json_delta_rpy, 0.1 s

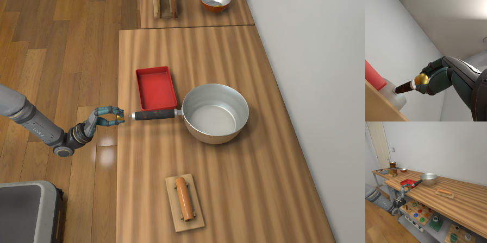R 641 24 74, 100 0 0, 0 10 100, 18, tips 13 18 105, 21 50 106, 6 48 105. Base. Camera 736 -580 868, 9 58 -81, 99 -11 4

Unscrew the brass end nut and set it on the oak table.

{"arm": {"grip": 0.04, "thumb": {"thumb_x": 0.4, "thumb_y": -2.1, "thumb_z": 1.1}, "middle": {"middle_x": 0.0, "middle_y": 1.0, "middle_z": 1.0}}}
